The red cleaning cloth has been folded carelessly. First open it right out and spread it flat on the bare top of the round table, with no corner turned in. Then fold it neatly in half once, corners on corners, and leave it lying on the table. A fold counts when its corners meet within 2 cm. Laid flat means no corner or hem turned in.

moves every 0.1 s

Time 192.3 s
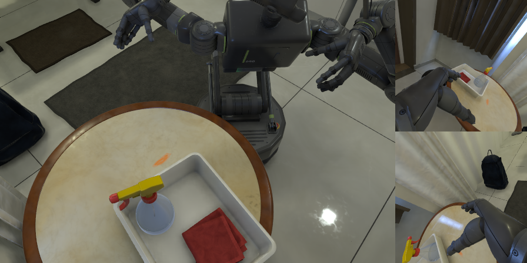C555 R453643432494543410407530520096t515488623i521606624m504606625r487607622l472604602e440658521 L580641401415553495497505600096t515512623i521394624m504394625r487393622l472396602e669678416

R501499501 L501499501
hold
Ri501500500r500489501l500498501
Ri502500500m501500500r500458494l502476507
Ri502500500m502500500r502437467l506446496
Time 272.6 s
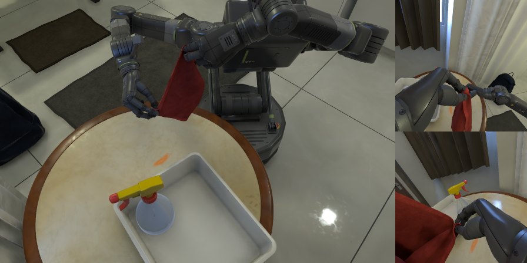C555 R468674388573553456453491412001t514536625i523551624m506553623r490543556l478542551e429676504 L495623396439567543563509577000t514463626i523452625m507450626r490457556l478458551e610628412

hold
L501498501
hold
hold
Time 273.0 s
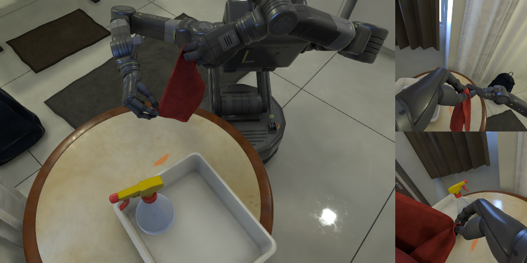C555 R468674388573552456454492412001t514536625i523551624m506553623r490543556l478542551e429676504 L495623396439567543564509577000t514463626i523452625m507450626r490457556l478458551e609628412

hold
hold
R501499500
hold
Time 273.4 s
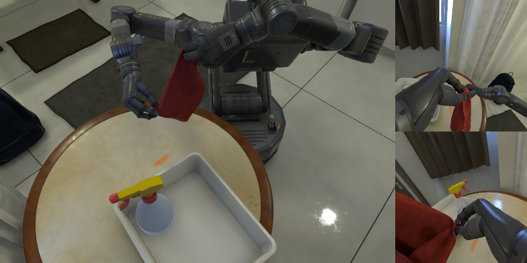C555 R468674388573552456454492412001t514536625i523551624m506553623r490543556l478542551e429676504 L495623396439567543564509577000t514463626i523452625m507450626r490457556l478458551e609628412

hold
hold
hold
hold
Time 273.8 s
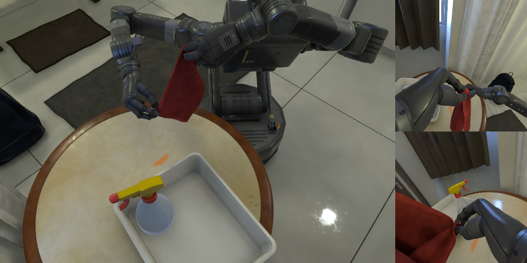C555 R468674388573552456454492412001t514536625i523551624m506553623r490543556l478542551e429676504 L495623396439567543564509577000t514463626i523452625m507450626r490457556l478458551e609628412

hold
hold
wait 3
Rt501501500i500505501m500504503r500498507l501497506
Rt501495500i500513501m500512503l501498506
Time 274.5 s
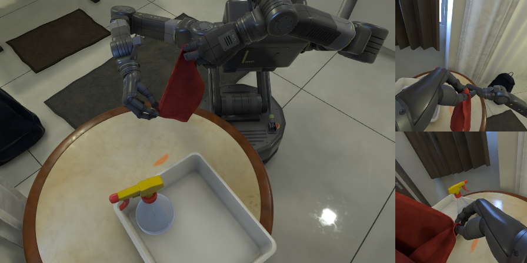C555 R468674388573552456454492412002t514536625i523552625m506554624r490542557l478541552e429676504 L495623396439567543564509577000t514463626i523452625m507450626r490457556l478458551e609628412

R501499501t501487499i500521500m500519502
Rt500482499i500521500m500519500l500500502
Rt500487500i500512500m500511500r500500502l500500502
Rr500500502
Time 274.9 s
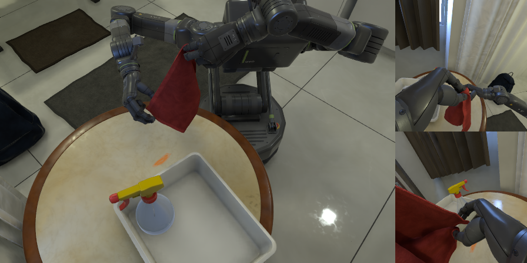C555 R468674388573552456453492412039t515521624i523575625m506574626r490541563l479540557e429676504 L495623396439567543564509577000t514463626i523452625m507450626r490457556l478458551e609628412

Ri500499500r500500502
Rr500500502l500499501
hold
hold
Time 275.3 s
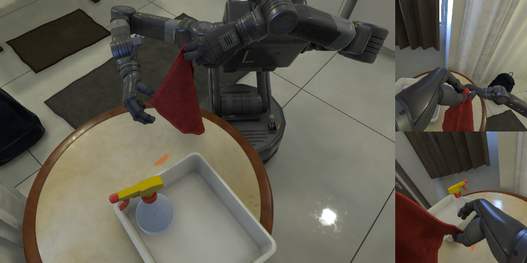C555 R468674388573552456453492412041t515519625i523574625m506575626r490541566l478539559e429676504 L495623396439567543564509577000t514463626i523452625m507450626r490457556l478458551e609628412

hold
hold
hold
hold
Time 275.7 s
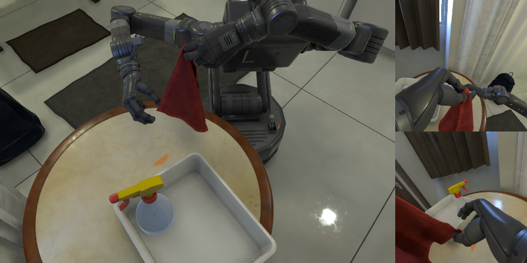C555 R468674388573552456453492412041t515519625i523574625m506575626r490541566l478539559e429676504 L495623396439567543564509577000t514463626i523452625m507450626r490457556l478458551e609628412

hold
hold
hold
hold
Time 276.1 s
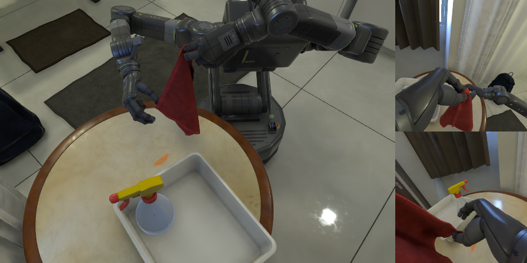C555 R468674388573552456454492412041t515519625i523574625m506575626r490541566l478539559e429676504 L495623396439567543564509577000t514463626i523452625m507450626r490457556l478458551e609628412

hold
hold
hold
hold
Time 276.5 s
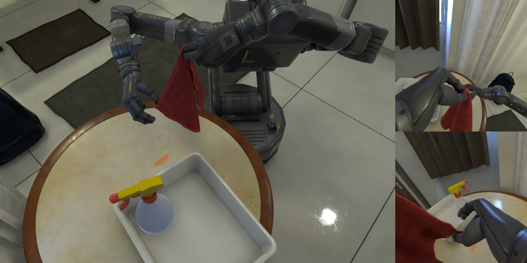C555 R468674388573552456454492412041t515519625i523574625m506575626r490541566l478539559e429676504 L495623396439567543564509577000t514463626i523452625m507450626r490457556l478458551e609628412

hold
hold
hold
hold
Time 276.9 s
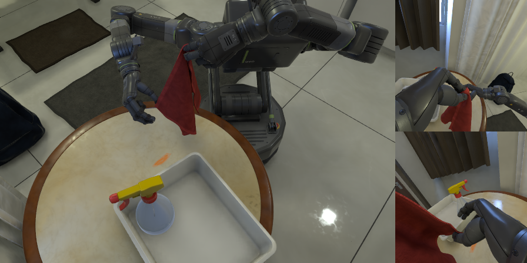C555 R468674388573552456454492412041t515519625i523574625m506575626r490541566l478539559e429676504 L495623396439567543564509577000t514463626i523452625m507450626r490457556l478458551e609628412

hold
hold
hold
hold
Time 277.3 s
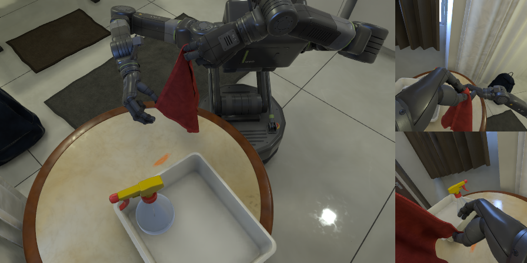C555 R468674388573552456454492412041t515519625i523574625m506575626r490541566l478539559e429676504 L495623396439567543564509577000t514463626i523452625m507450626r490457556l478458551e609628412

hold
hold
hold
hold
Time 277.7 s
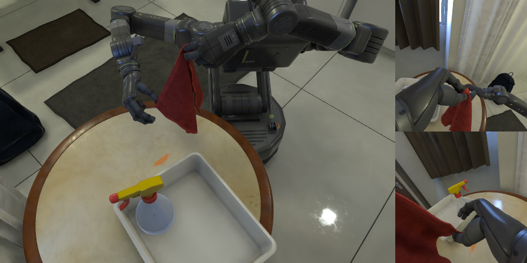C555 R468674388573552456454492412041t515519625i523574625m506575626r490541566l478539559e429676504 L495623396439567543564509577000t514463626i523452625m507450626r490457556l478458551e609628412

hold
hold
hold
hold
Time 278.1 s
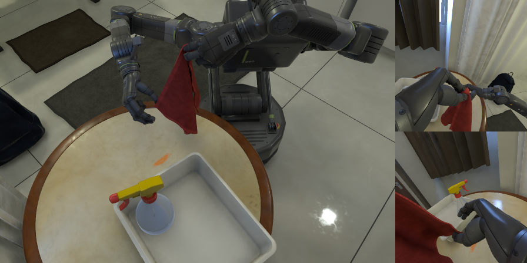C555 R468674388573552456454492412041t515519625i523574625m506575626r490541566l478539559e429676504 L495623396439567543564509577000t514463626i523452625m507450626r490457556l478458551e609628412

hold
hold
hold
hold
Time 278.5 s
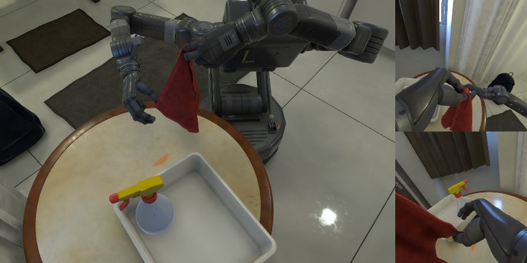C555 R468674388573552456454492412041t515519625i523574625m506575626r490541566l478539559e429676504 L495623396439567543564509577000t514463626i523452625m507450626r490457556l478458551e609628412

hold
hold
hold
hold
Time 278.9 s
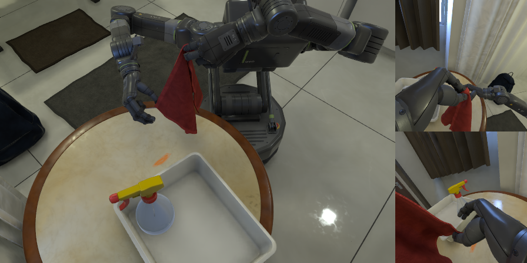C555 R468674388573552456454492412041t515519625i523574625m506575626r490541566l478539559e429676504 L495623396439567543564509577000t514463626i523452625m507450626r490457556l478458551e609628412

hold
hold
hold
hold
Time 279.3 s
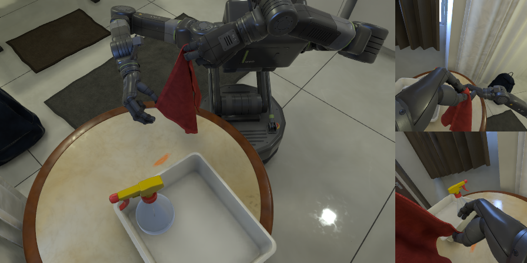C555 R468674388573552456454492412041t515519625i523574625m506575626r490541566l478539559e429676504 L495623396439567543564509577000t514463626i523452625m507450626r490457556l478458551e609628412

hold
hold
hold
hold
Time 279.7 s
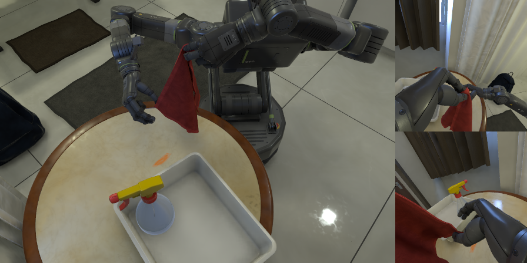C555 R468674388573552456454492412041t515519625i523574625m506575626r490541566l478539559e429676504 L495623396439567543564509577000t514463626i523452625m507450626r490457556l478458551e609628412

R502498503t500504499i501498500m500496499
R503497505t500506499i501496500m500494499
R505496506t500505500i500496500
R505496506i500496500m500495500
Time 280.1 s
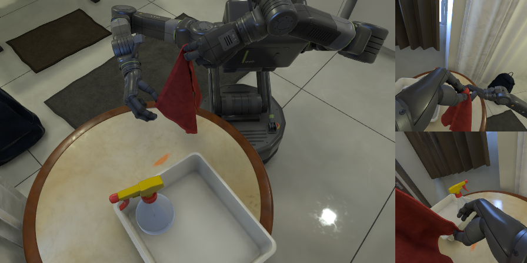C555 R470673389573552456453492412031t515524624i524570625m506569625r490541566l478539559e429676505 L495623396439567543564509577000t514463626i523452625m507450626r490457556l478458551e609628412

R505496506t500503500i500496500m500496500
R504496506t500504500i500496500m500496500
R503497505t500504500i500496500m500495500
R503498504t500504500i500496500m500496500
